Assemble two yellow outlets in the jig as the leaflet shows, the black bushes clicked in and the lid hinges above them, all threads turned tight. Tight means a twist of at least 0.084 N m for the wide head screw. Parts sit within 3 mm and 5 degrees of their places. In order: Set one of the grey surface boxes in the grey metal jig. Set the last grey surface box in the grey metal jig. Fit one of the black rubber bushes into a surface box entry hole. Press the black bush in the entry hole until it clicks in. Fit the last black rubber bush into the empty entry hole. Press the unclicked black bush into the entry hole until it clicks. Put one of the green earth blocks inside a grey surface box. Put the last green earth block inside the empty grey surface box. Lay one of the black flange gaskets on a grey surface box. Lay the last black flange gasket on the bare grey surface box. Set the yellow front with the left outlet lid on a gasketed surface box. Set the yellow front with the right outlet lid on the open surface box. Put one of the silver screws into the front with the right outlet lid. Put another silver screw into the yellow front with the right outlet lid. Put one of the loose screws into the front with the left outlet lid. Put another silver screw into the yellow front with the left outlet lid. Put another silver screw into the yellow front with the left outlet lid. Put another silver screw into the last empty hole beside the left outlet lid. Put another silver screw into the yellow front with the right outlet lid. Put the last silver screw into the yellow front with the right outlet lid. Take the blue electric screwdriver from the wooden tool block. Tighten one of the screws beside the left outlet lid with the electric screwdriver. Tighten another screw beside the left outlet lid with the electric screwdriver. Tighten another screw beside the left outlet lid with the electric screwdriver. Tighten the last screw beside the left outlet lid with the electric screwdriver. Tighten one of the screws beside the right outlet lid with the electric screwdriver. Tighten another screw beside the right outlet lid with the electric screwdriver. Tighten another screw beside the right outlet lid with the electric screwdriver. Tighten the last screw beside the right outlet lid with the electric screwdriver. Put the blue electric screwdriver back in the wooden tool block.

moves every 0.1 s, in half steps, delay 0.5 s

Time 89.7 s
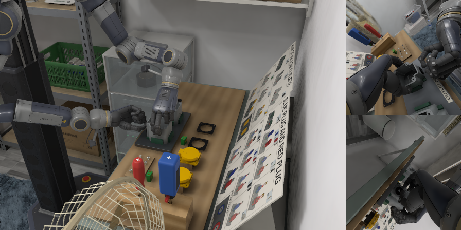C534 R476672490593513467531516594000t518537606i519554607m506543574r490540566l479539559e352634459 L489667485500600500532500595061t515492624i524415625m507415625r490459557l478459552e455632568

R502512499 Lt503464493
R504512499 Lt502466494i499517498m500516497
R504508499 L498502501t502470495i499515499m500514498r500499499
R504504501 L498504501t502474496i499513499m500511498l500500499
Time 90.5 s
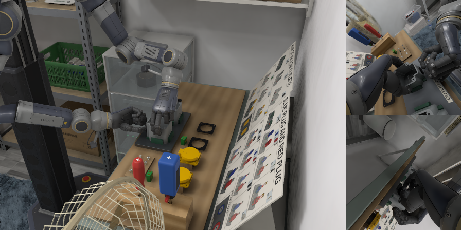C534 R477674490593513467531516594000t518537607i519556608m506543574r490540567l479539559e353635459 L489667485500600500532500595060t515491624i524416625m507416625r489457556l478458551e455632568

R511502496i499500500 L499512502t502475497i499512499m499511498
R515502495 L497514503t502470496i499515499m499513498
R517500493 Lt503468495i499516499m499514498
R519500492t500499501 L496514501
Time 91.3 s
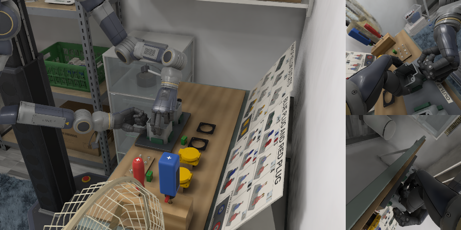C534 R479674490594514467530516594000t518538605i519556607m506543574r490540567l479539559e355635458 L489667485501600499532501595060t514491624i523416625m506416625r490457556l478458551e454632568

R529500485m500500497r500500497
R529502485i499494499m500500497r500500497l501501498
R529502485i499494499m500500497r500500497l500500498 Lt505470495
Rm500500497l500500498
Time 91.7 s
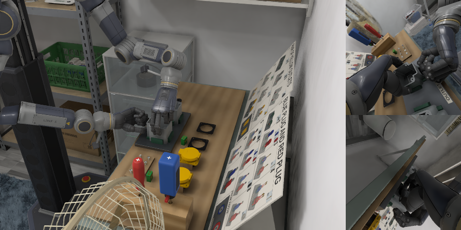C534 R480674490594514468530516594000t518541602i520552604m507543572r490540564l479539557e356636458 L489667485501600499532501595060t513491624i523416625m505416625r490457556l478458551e454632568

Rt501507499i501493498m500500497r500501497l500500498
Rm500500497l500501498
Lt505471496i500514499m501513498
Ri501492498m500501498r500501498l500501499 Lt505472496
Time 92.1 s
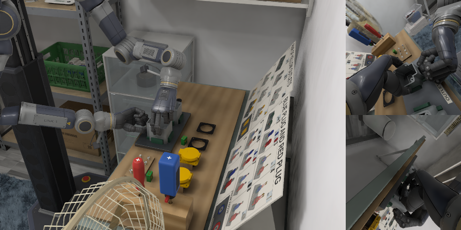C534 R480674490594514468529516594000t518542601i520553603m507543568r490540560l479540554e357636457 L489667485501600499532501595060t513491624i523416625m505416625r490457556l478458551e454632568

Rt501508499l500501499
Rm500501499r499501499 Lt505474496i500513499m501512498
R525500486m500501499r499502499 L496512501t505474497
R519500488 L498508501m500511498
R514500490 L498506501
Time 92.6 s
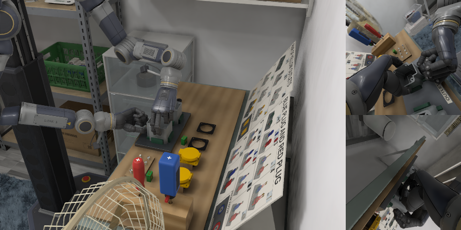C534 R480674490594514468529516594000t518542601i520553603m507543564r490541557l479541552e357636457 L489667485501600499532501595060t513491624i523416625m505416625r490457556l478458551e454632568

R506500492t500507498 L500504500
R497500497t500506498i499493498 L500502500t505472496i499514499m500512498
R485500500t500504499i499495499 Lt504470495i499515498m500513497
R476500505t500503499i498497499 L499500502m500514498
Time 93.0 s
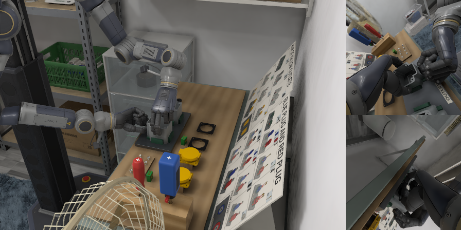C534 R480674490594514468530516594000t519542602i522553604m507545563r490543556l478542551e356636458 L489667485501600499532501595060t514491624i523416625m506416625r490457556l478458551e455632568

R473502508t499495503i498504502m500499508r500498507l501498506 Lt503469495
R479502506 Lt502470495i499515499m500513498
R487502506t500496502i499503501m500500507
Rm500500505r500500502 Lt501471496m500512498
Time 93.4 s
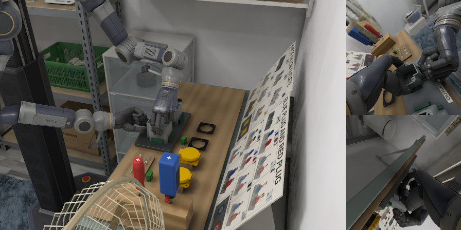C534 R479674490593513467531516594000t518542604i521552606m507545563r490543556l478542551e354635459 L489667485500600500533500595060t515491624i523416625m506416625r490457556l478458551e455631568

R497502503m500500502r500500502l500500502 Lt501473496i499514499
Rm500500502r500500502
Rm499500502r500500502l500500502 Lt501474496i499513499m500511498
hold
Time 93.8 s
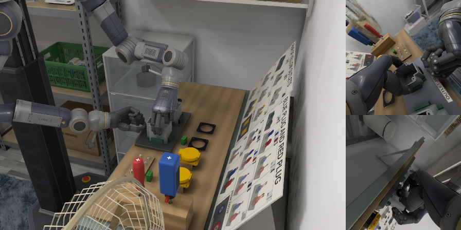C534 R475674491593513467531516594000t517538606i519556608m507544570r490541562l479540556e351634460 L489667485500600500532500595060t516491624i523416625m506416625r490457556l478458551e455632568

Rr500499501l500499501 Lt501475497
Rr500499501
R498502501
Rl501500500
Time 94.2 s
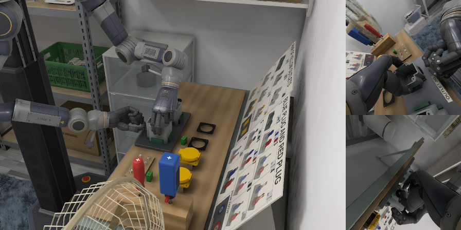C534 R474674491593513467531516594000t518537606i519557608m506544574r490541565l478539559e350634460 L489667485500600500532500595060t516491624i523416625m506416625r490457556l478458551e455632568

Lt500487499i500507500m500506499
Lt500499500i500500501m500501500
Lt500501500i500498500m500498500
Lt500502500i500497500m500497500
Lt500503500i500496500m500496500
Lt500508500i500493500m500493500r500501502l500501501
Lt500510500i500492500m500491500r501504504l501503503
Lt500507500r500501504l501501504
Lr500502504l501501506
Lr500500506
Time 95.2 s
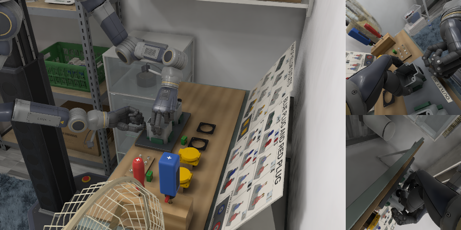C534 R474674491593513467531516594000t518537606i519557608m506544574r490540566l479539560e350634460 L489667485500600500532500595066t515494624i524413626m507413625r490457556l478458551e455632568

Lt500499500l501501504
hold
Lr500500502
Ll500500501
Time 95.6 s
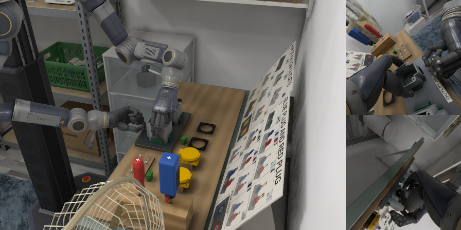C534 R474674491593513467531516594000t518537606i519557608m506544574r490540566l479539560e350634460 L489667485500600500532500595084t515503625i524404626m507404626r490459560l478460554e455632568

hold
L498492501
L498474501
L498458501
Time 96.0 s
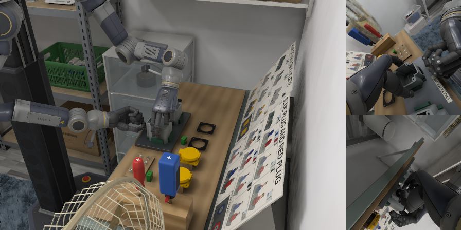C534 R474674491593513467531516594000t518537606i519557608m506544574r490540566l479539560e350634460 L489667485500600500532500595084t515502625i524404626m507403625r490460566l479461559e455632568

L498452501
L498454501
L498464501
L498478501
L500488500
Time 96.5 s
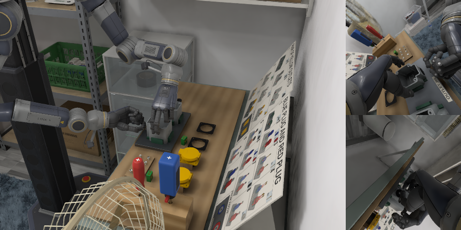C534 R474674491593513467531516594000t518537606i519557608m506544574r490540566l479539560e350634460 L489661485500600500532500595084t515502625i524404626m507403625r490460566l479461560e456631568

hold
L498500501
hold
hold
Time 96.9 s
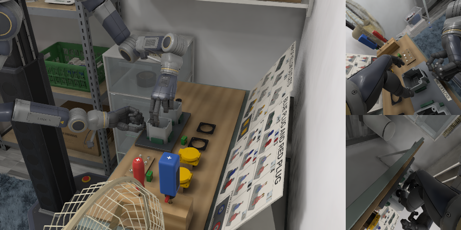C534 R474674491593513467531516594000t518537606i519557608m506544574r490540566l479539560e350634460 L489653485500600500532500595084t515502625i524404626m507403625r490460566l479461560e459629567

hold
Li500499500m500501500
Lt500503500i498497500m499514498
Lt500506499i495493499m498540482
Lt500508499i493492498m499546463
Lt500507499i494494498m501534454
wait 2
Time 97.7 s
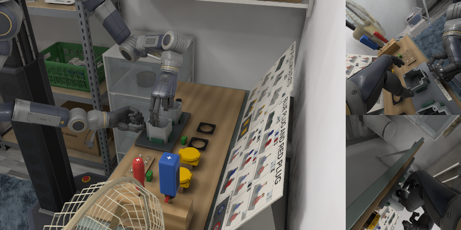C534 R474674491593513467531516594000t518537606i519557608m506544574r490540566l479539560e350634460 L489652485500600500532500595083t515503625i523403626m506407625r490460566l479461560e459629567

Lm500501496
hold
Lm500500499
hold
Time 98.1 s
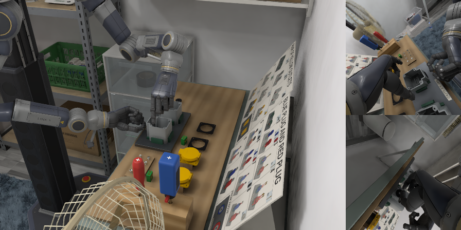C534 R474674491593513467531516594000t518537606i519557608m506544574r490540566l479539560e350634460 L489652485500600500532500595072t515512623i516395624m506455582r490460566l479461560e459629567

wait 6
R481490506 L504504520500484500500t500488502i500513502
R462478507502504501500 L508508539501470502500t500484500i500518498
R459476490509512508500 L508510546501466502500t500486498i500516496
R466478471513520515500 L510512545501464502500t500490493i500513486
R471480461516524518500 L512512546499462502500t500489486i501511485
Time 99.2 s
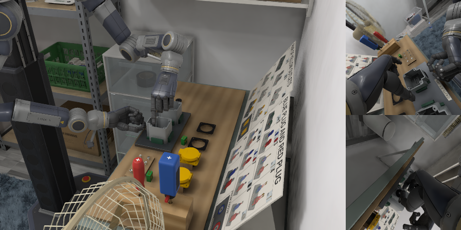C534 R474674491593513467531516594000t518537606i519557608m506544574r490540566l479539560e350634460 L489652485500600500532500595072t515512623i515394624m506457574r490460566l479461560e459629567

R474480456517526520500 L512512546499462502500t500490486i501510489
R473480454517526520500 L512512546501464504500t501489489i500503495
R471480454518526518500 L510512545501464504500t500495495i500503499
R471480454519526515500e477472561 L510510545501464502500i500502500
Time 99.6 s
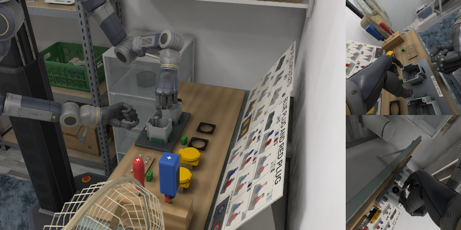C534 R465669487588523458540512591000t518537606i519557608m506544574r490540566l479539560e341629465 L492655495498600499504501600040t516493620i516419615m506457574r490460566l479461560e450634572

R471480452521526514500e483474560 L510510545501464502500t500498499i500502500
R471480452522526512500e488476550 L510512545499464502500t500491498i501508498m500500498r500500498l500500498
R471480452522526510500e491480540 L510512545499464502500t500498499i500503499m500500499r499500500l501500500
R473480452524526509500e493482533 L510512545501466502500t501493499i501508498m500500498r500500498l500500498
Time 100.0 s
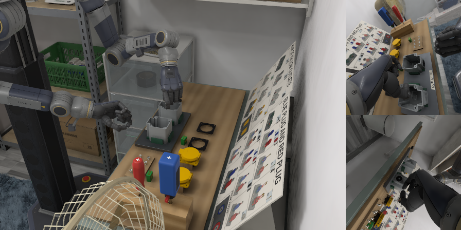C534 R460665478575540448554508584000t518537606i519557608m506544574r490540566l479539560e333623476 L494657504496600498479501598026t516481607i516425607m506457574r490460566l479461560e440638575

R472482450525526507500e497486530 L510512545500466500500t500503501i499496501m500500501r500500501l500500501
R471482452525526507500 L510512547498464501500t500503501
R471482452525526507500 L510512547499462502500
R472480450525526505500 L510510545499462502500m500500501
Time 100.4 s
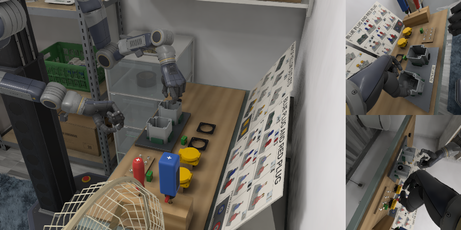C534 R452660466558558442571500570000t518537606i519557608m506544574r490540566l479539560e330618487 L497659515494600496450501586018t516476605i517431606m506457573r490460565l479461559e429641575

R472482450525526505500 L510512545499464502500
R470482451526526504500 L510512545499464502500
R470482451526524504500 L510512545499464502500
R470482451524524503500 L510510545498464501500
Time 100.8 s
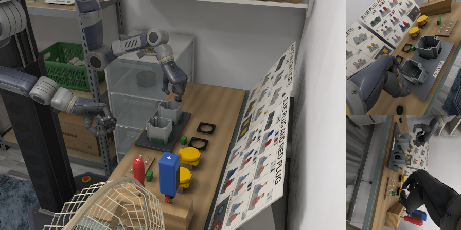C534 R446657456545570444582492556000t518537606i519557608m506544574r490540566l479539560e330615493 L499661524495600493430501571021t516478606i517428607m506457574r490460566l478461559e420642574

R470482449524526503500 L510510545498464501500
R470482449525526501500 L510512545498464501500
R470482449527526498500e547536504 L510514545498464501500
R469482447527526498500e554540498 L510518545498466501500
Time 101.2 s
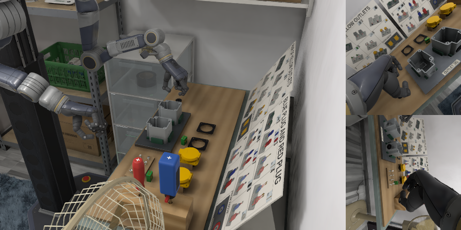C534 R440653446532582453592486537000t518537606i519557608m506544574r490540566l479539560e334617496 L502663534495599490413500549022t516479606i517427607m506457574r490460566l478461560e414642572

R470482449524526497500e557540489 L508524541498468501500
R470484449524526497500e557542481 L506530525500480500500
R468484449525526494500 L501532510500492500500
R468484449525526492500 L499524502
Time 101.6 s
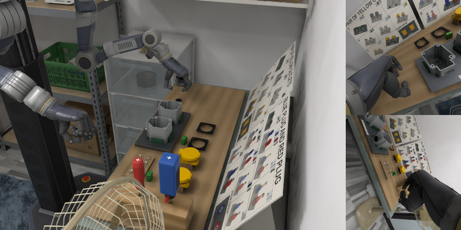C534 R433648435523591465597481515000t518537606i519557608m506544574r490540566l479539560e341623497 L505665544497599487403500523022t516479606i517427607m506457574r490460566l478461560e409642571

R468486451523524493500 L498514501
R475488460519520494500
R480492469515516495500
R486494481510510497500
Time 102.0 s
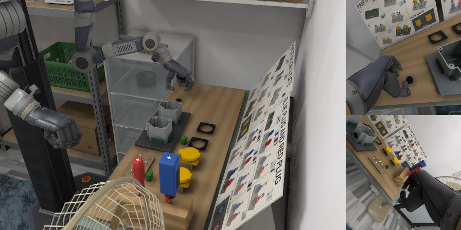C534 R426644424521595479597477491000t518537606i519557608m506544574r490540566l479539560e354632494 L506671550499599486400500507022t516479606i517427607m506457574r490460566l478461560e406642570

R491498492504506499500
R495502497
R498502499
R498502501500500500500
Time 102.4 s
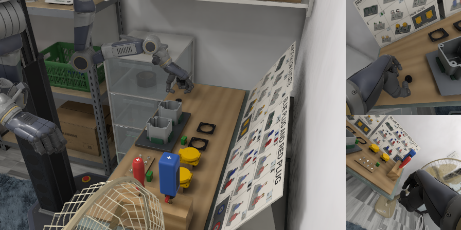C534 R420641415524597490592474472000t518537606i519557608m506544574r490540566l479539560e367638487 L506673550499599486400500507022t516479606i517427607m506457574r490460566l478461560e406641569

hold
hold
hold
hold
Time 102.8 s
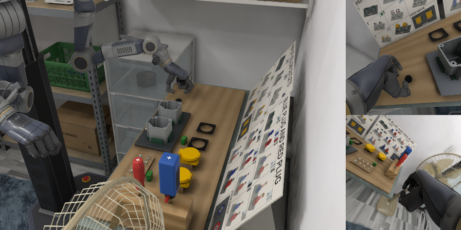C534 R419640413524597491592475469000t518537606i519557608m506544574r490540566l479539560e369639486 L506673550499599486400500507022t516479606i517427607m506457574r490460566l478461560e406641569

hold
L498518501
L498534501
L499538502
L499536502
L498532501
L498528501
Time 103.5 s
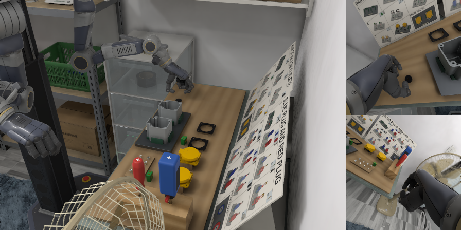C534 R419640413524597492592475469000t518537606i519557608m506544574r490540566l479539560e369639486 L506674550499599486400500507022t516479606i517427607m506457574r490460566l478461560e405641569

L500524500
L500520500
hold
R501502502 L498510501
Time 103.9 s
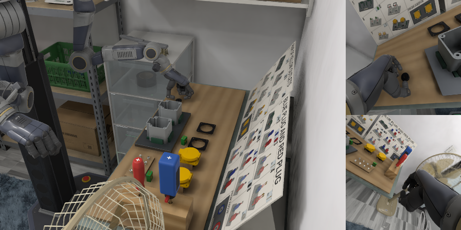C534 R419640413524597492592475469000t518537606i519557608m506544574r490540566l479539560e369639486 L506682550499599486400500507022t516479606i517427607m506457574r490460566l478461560e404641569

Li500500501
Lt500500501
hold
hold
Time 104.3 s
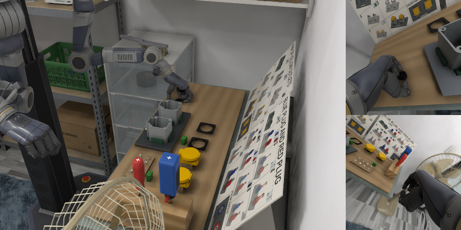C534 R419640413524597492592475469000t518537606i519557608m506544574r490540566l479539560e369639486 L506685550499599486400500507022t516479606i517427607m506457574r490460566l478461560e404641569

L498494501t500500501
L498482501
L501482502
hold
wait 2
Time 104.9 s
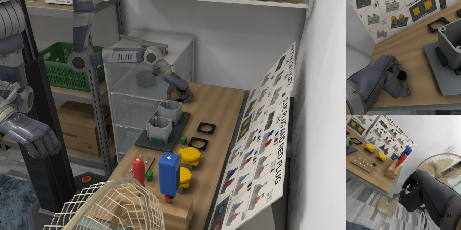C534 R419640413524597492592475469000t518537606i519557608m506544574r490540566l479539560e369639486 L506684550499599486400500507022t517479606i517427608m506457574r490460566l478461560e404641569

L498502501
hold
Lt501495500i501505500
Lt501488500i501512500
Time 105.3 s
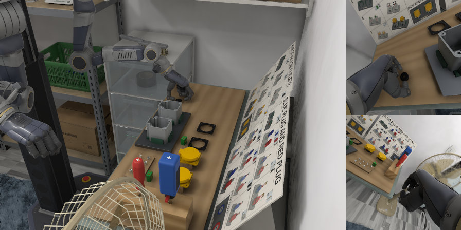C534 R420640413524597492592475469000t518537606i519557608m506544574r490540566l479539560e369639485 L506681550499599486400500507022t516479607i517427608m506457574r490460566l478461560e404641569

Li501512500
Lt500492500i500506500
Lt499505499i500501499m500500499
Lt500506498r500500499l501500499
Lt500505499i500502499m500500499
Lt500500499m500500499
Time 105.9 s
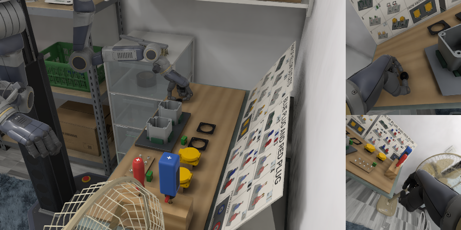C534 R420640413524597492592475469000t518537606i519557608m506544574r490540566l479539560e369639486 L506681550499599486400500507010t517471608i517436609m506457574r490460566l478461560e404641569

Lr500500499
Lt501493500i501503500m500500501r500500501l500500501
Lt500498500i500501499
Lt500501500i500501499r500500501
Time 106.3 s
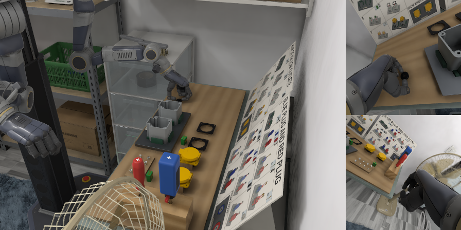C534 R420640413524597492592475469000t518537606i519557608m506544574r490540566l479539560e369639486 L506682550499599486400500507014t517476606i518436608m506457573r490460565l479461559e404641569

Lm500500499r500500499l500500499
Lt500500499i500502500
Lt500499500
Lr500500499
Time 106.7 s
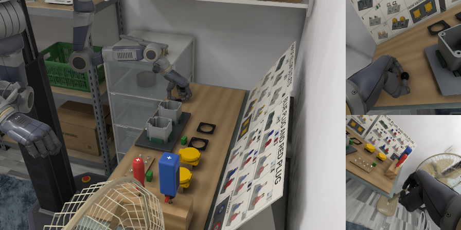C534 R420640413524597492592475469000t518537606i519557608m506544574r490540566l479539560e369639486 L506681550499599486400500507011t517473607i518438608m506457573r490460566l479461559e404641569

hold
hold
Rt500496504i499505506m500500504
Rt500483515i499520516m499503521
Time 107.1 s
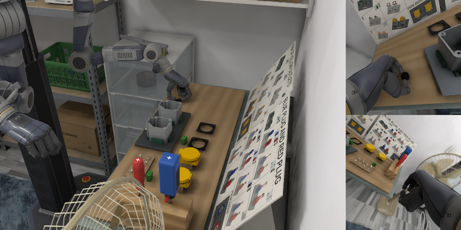C534 R420640413524597492592475469000t518537606i519557608m506544574r490540566l479539560e369639485 L506681550499599486400500507011t517474606i518439608m506457573r490460565l479461558e404641569

Rt501465518i501536517m499523542
Rt500459512i504537509m499555544
Rt499469502i503526500m501553527
Rt497483498i505513498m501539507
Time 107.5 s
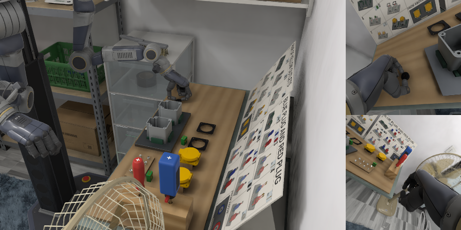C534 R420640413524597492592475469002t518535609i518560612m506543577r490540566l479539560e369639486 L506682550499599486400500507011t517474607i518439608m506457572r490460564l479461558e404641569

Ri503506499m501517500
hold
hold
R517498520499490498500t500504501i500496501m500496500 L498478501
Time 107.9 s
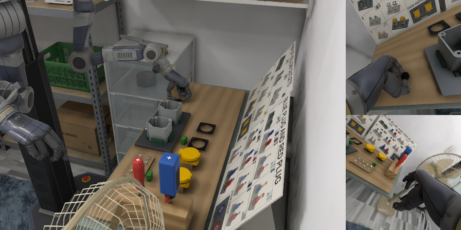C534 R420640413524597492592475469085t518495625i520600626m505590625r490540566l479539560e369639486 L506682550499599486400500507011t517474607i518439608m506457572r490460564l479461558e404641569

R537494539498480494500t500509502i500495501m500489500 L498452501
R551492551496470493500t500509501 L498430501502500499500
R559490562496464493500i501501499m500496500 L498420499504504499500
R564490564498464492500i501503498m500498500 L491434490508512493500
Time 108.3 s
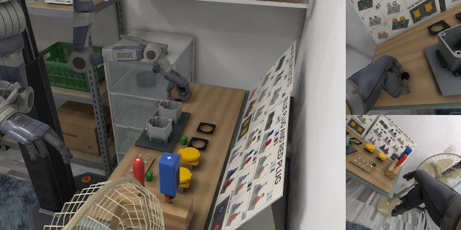C534 R420640413524597492592475469096t515488623i523604625m506607626r490540566l479539560e369639486 L506682550499599486400500507011t517474607i518439608m506457572r490460564l479461558e404641569

R566492564500464492500i501504498 L485458484515520487500
R563494562499464490500t500503501i500507498 L480476483519526486500
R563496562499464490500t500515501i500501500m500494500r500500498l500500498 L480488481521528485500
R563496562500464492500t499500500i500503498m501500500r500500501l501500500 L480496483521526485500
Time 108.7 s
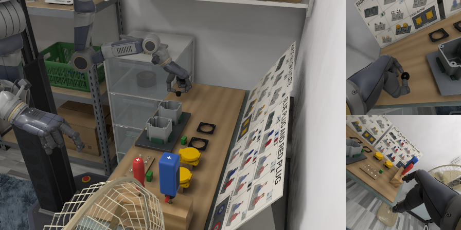C534 R432638426530595496595470493083t516498624i523595627m506597626r490540566l479539560e366639486 L506665550500599488400501509011t517474607i518439608m506457572r490460564l479461558e407642570

R563496562500464492500i500502498r500500501l500500501 L480500483521526485500e467492489
R565498562499464490500i500503498m500503500r500500501l500500501 L480502483518526484500
R565502562501464489500 L480502483518526484500
R565502562501464491500i501504498 L480504481521526485500
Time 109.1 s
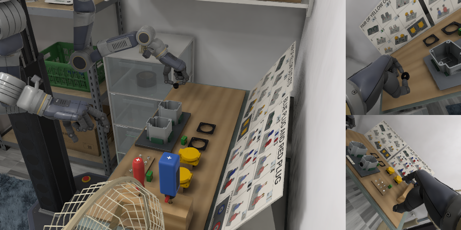C534 R448636440536593504591464519074t515506625i523597627m506593626r490540565l479539559e367640481 L502660546510599502405509529011t517474607i518439608m506457572r490460564l479461558e403641570

R563502562501464491500i501505498 L480504483521526485500
R565506562501464491500t501512501i500503499m500494500r500500499l500500499 L480504483520528483500
R565510562501464491500t501525500i500496501m500488499r500500497l501500497 L478504484520526483500
R565516562503464491500t502534497i499490501m500484498 L478504484519526486500
